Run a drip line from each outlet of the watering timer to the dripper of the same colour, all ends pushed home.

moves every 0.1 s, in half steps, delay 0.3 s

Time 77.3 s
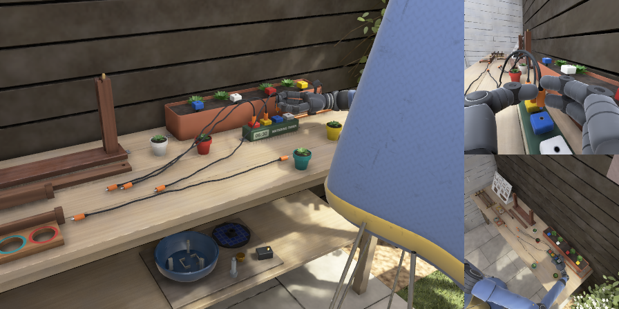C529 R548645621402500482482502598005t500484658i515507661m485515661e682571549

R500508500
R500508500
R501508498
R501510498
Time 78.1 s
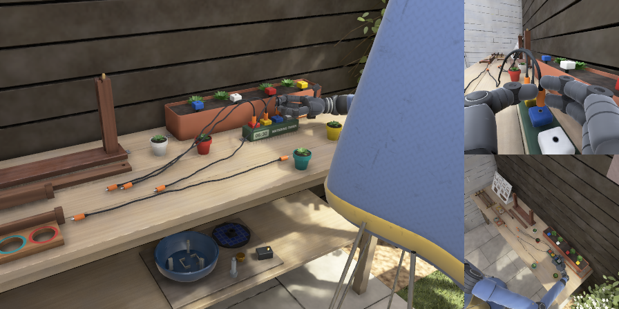C529 R548650622402499482482503598005t500484658i515507661m485515661e678576549

Rt500515491i500486491m500487492
Rt500517490i500484490m500485491
R501498498t500519488i500482488m500483490
R501502498
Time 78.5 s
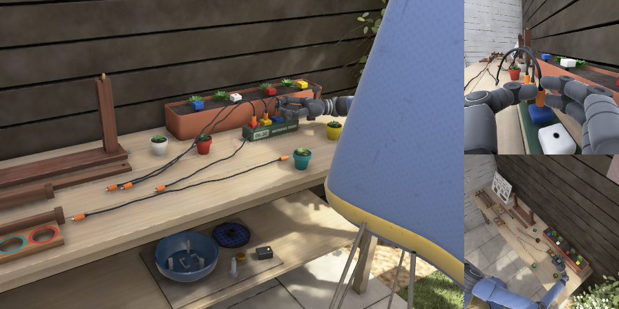C529 R548651622402499482482503598005t500484658i515507661m485514661e678576549

R501508496
R502514494
R502520494499500497500
R502520494
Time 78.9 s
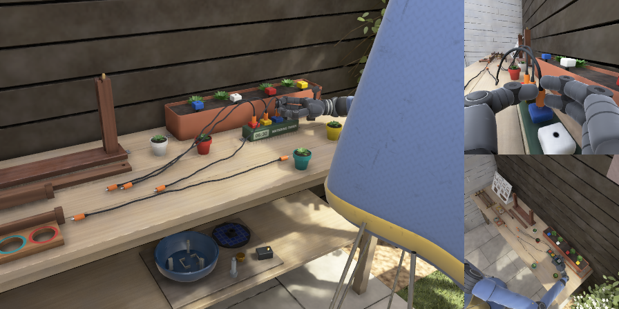C529 R548651622402499482482503598004t500484658i515507661m485514661e677577548

R503522493499500497500
hold
R503522493499500497500
hold
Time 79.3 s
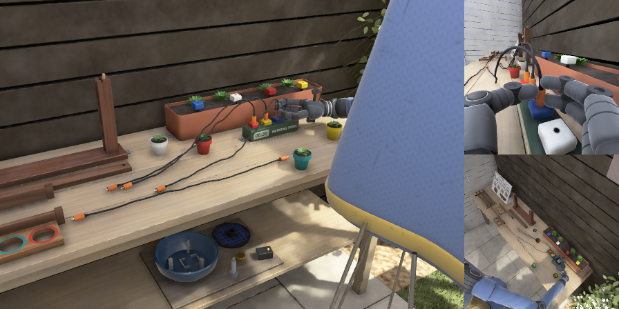C529 R548653622402500482482503598004t500484658i515507661m485514661e677577549

hold
R502508494497500501500t500517489i500484489m500485491
R501496496497500503500t500509494i500495494m500493495
R501494496t500498500i500509498m500504498
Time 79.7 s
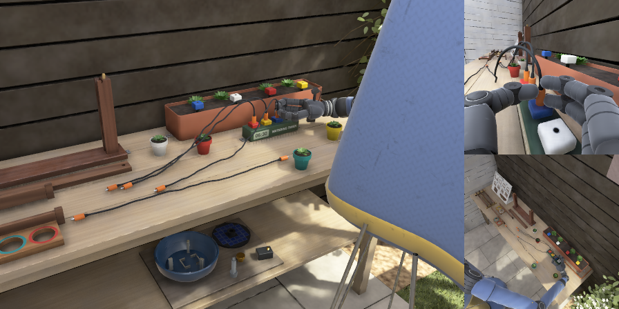C529 R548653622402501482482502598004t500484658i515507661m485514661e676577549

Rt500493502i500513499m500508500
R503494497t500492502i500514500m500508500
R505494498t500492501m500507500
R513494499t500497500i500504500m500505500
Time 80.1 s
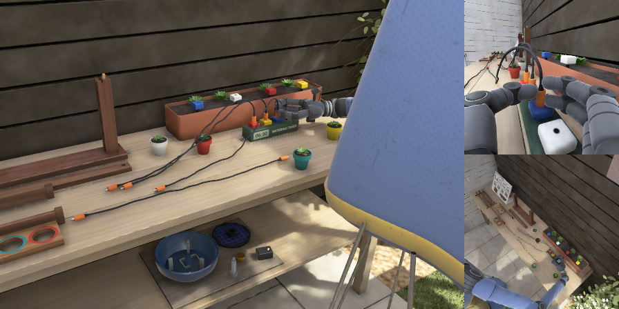C529 R548653622402499482482504598011t500482658i515513659m485517660e677577548

R523494502t500500499m500501500
R535492505m500499500
R539490505
R527492502
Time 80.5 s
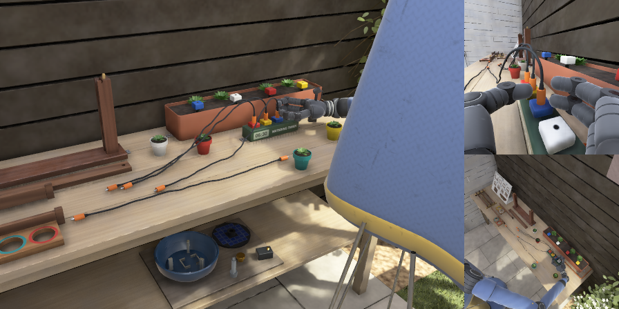C529 R550652623402499482482504598025t500475659i515522660m485524660e678577548

hold
hold
hold
R513484499
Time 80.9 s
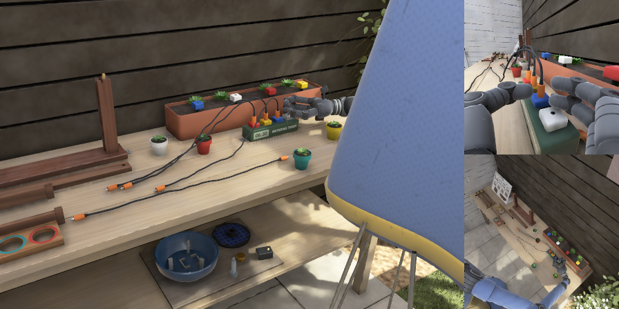C529 R557651624402499482482504598024t500476658i515522660m485522660e681575547

R530466501
R539442498504500491500
R539424489508500480500
R524422477511498472500
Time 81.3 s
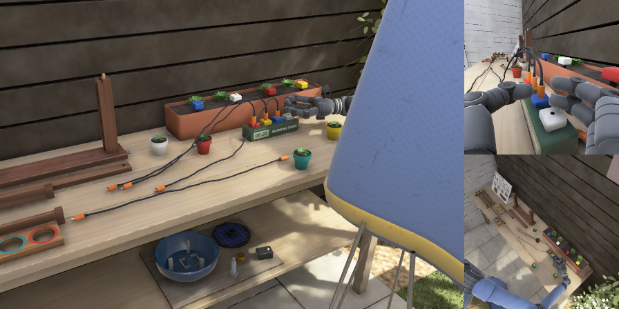C529 R560648624402499482482504598024t500476658i515522660m485522660e685573547

R504436463515496467500
R491446456516496463500
R492448454516496463500
R484454442519496456500
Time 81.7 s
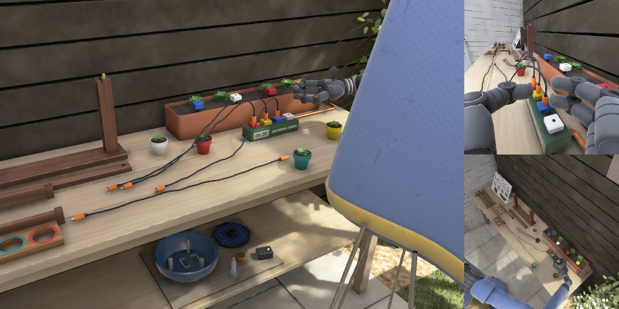C529 R564636621403516482482501598024t500476658i515522660m485522660e696553550

R473462427524494445500
R467468414527492437500
R466478416527490437500
R464490422523490440500
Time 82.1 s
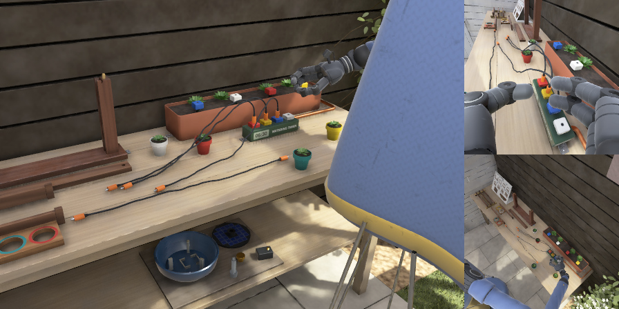C529 R561627610413547485479494598024t500476658i515522660m485522660e704527552

R463500425521490442500
R464512428519490445500
R463522434517490451500
R463530436514490452500
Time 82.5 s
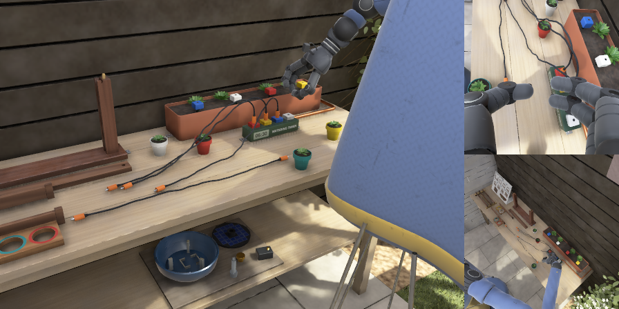C529 R554625591448585493467487594024t500476658i515522660m485522660e697527556

R464536439515492456500
R468550445511492466500e379556530
R473564453508492473500e397518528
R477572459509492478500e410496527
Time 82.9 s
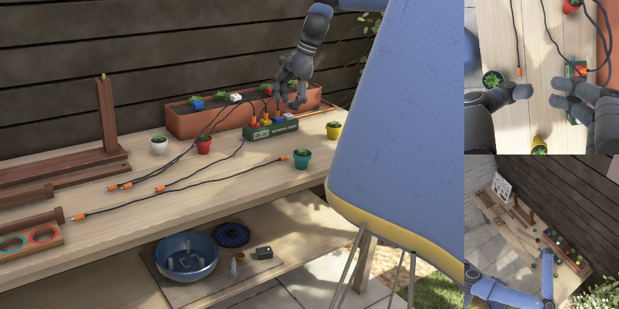C529 R549631580476597501457489590024t500476658i515522660m485522660e679541563

R483580467507492488500e439488519
R488586476504492495500e465486512
R497568486e482486508
R498542493
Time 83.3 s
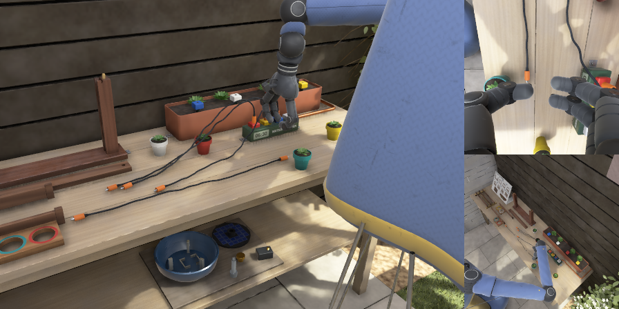C529 R543648570495600507449491585024t500476658i515522660m485522660e654545571

R500518496
hold
R499496497
hold
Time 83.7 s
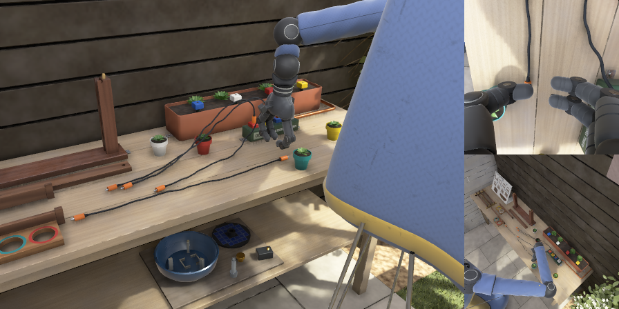C529 R543659569495600508447491584024t500476658i515522660m485522660e650544572

hold
R497500497
R490510492500498500500
R484522487
R478538485500496500500
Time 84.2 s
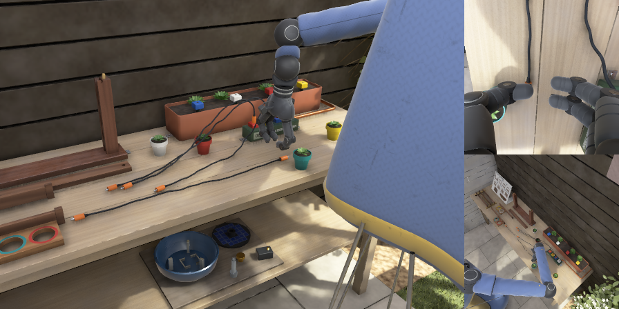C529 R543659569495600508447491584024t500476658i515522660m485522660e650545572

R478550485500496500500
R485546488
R494530493
R498514495
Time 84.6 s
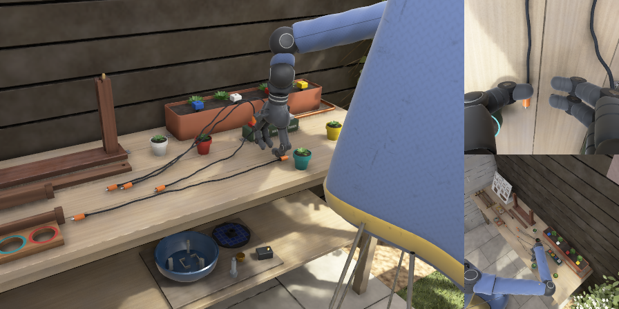C529 R539666566495600507445492583024t500476658i515522660m485522660e647548572

hold
R499500497t500499502
hold
R497500497
